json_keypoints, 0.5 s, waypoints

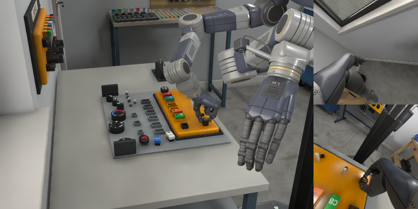R 387 -11 56, -1 -11 -99, -100 3 1, 8, tips 16 30 124, 15 62 125, 7 45 63, -10 42 56, -22 42 51. L 473 506 282, 0 0 -100, -73 -68 0, 96, tips 15 12 123, 21 -106 124, 4 -106 125, -13 -107 122, -28 -104 102. Base. Camera 785 1051 673, -18 -88 -45, -98 21 -1
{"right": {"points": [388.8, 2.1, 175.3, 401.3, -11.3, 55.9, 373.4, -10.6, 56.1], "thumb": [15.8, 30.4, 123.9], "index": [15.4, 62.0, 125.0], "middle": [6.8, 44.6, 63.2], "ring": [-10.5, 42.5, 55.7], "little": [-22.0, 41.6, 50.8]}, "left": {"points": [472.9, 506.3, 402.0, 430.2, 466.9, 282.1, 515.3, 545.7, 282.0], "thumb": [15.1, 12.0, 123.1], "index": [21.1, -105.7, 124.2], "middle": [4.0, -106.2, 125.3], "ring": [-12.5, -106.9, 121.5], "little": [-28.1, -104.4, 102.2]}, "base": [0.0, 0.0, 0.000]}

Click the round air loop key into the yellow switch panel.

{"right": {"points": [388.5, 1.7, 172.8, 402.4, -11.8, 53.4, 371.7, -10.9, 53.6], "thumb": [15.5, 27.9, 124.1], "index": [15.2, 64.6, 125.3], "middle": [6.8, 44.6, 63.4], "ring": [-10.7, 42.8, 55.4], "little": [-21.4, 41.0, 51.1]}, "left": {"points": [473.0, 506.2, 401.7, 430.2, 466.9, 281.7, 515.3, 545.7, 281.6]}}
